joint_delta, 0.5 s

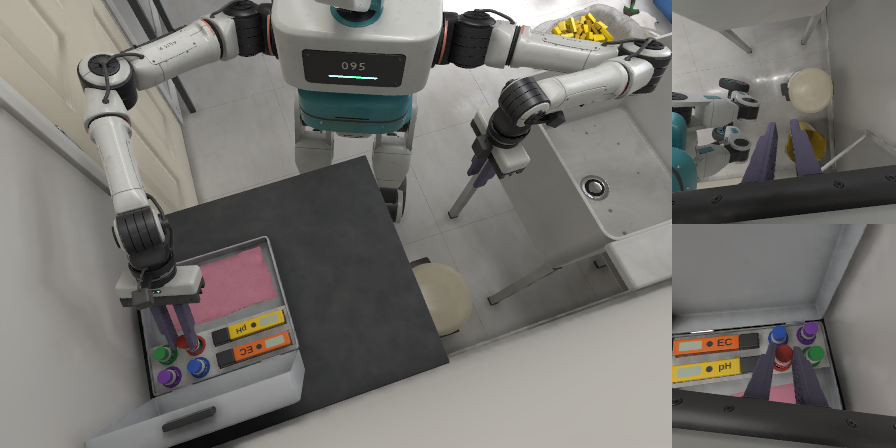R joints 112 41 -111 73 -85 59 25, 693 -281 103, 54 8 -84, 14 -99 0, 23. L joints 118 73 -91 133 -67 103 -5, 298 284 94, 0 0 -100, 92 39 0, 20. Torso joints 265. Base. Camera 751 29 921, -36 -5 -93, -8 100 -2

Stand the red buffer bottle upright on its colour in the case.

R484501471512492457515494 L501499501499502501500500 T499 B500500500
